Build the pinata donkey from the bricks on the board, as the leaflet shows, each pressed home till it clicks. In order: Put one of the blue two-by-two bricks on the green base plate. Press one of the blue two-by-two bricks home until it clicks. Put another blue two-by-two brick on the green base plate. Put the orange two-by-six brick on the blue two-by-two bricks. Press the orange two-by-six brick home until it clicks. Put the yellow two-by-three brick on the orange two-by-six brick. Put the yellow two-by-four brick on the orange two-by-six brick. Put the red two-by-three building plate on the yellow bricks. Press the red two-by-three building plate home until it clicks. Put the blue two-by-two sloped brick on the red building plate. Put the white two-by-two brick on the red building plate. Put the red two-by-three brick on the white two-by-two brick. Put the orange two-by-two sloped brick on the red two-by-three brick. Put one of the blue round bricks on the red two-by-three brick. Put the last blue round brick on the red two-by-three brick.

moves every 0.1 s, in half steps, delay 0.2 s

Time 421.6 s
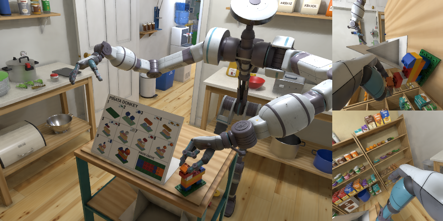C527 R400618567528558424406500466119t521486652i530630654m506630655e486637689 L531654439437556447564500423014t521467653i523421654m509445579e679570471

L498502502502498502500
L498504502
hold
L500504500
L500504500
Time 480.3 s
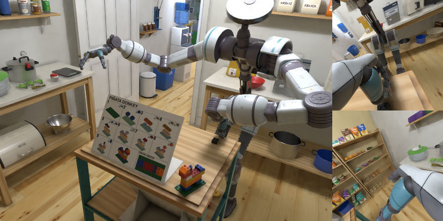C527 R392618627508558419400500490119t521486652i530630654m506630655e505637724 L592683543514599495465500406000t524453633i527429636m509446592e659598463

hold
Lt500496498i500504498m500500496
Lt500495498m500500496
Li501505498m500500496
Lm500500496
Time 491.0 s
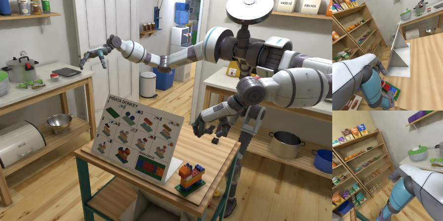C527 R392618627508558419400500490119t521486652i530630654m506630655e505638724 L554632460502599510600498506038t522482643i522402644m509446593e691568466

hold
hold
hold
hold
hold
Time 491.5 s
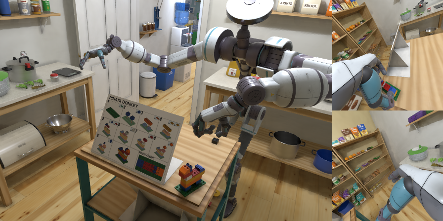C527 R392618627508558419400500490119t521486652i530630654m506630655e505638724 L554632460501599510600498506038t522482643i522402644m509446593e691568466

done
